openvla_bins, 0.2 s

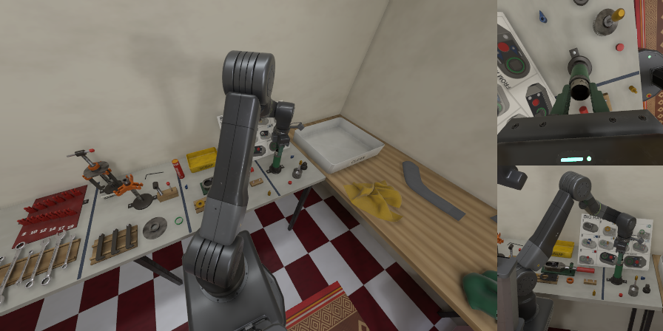R 156 -75 866, 0 69 73, 18 71 -68, 31. Camera 719, 0 -69 -72

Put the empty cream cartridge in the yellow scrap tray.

128 125 124 128 127 127 69
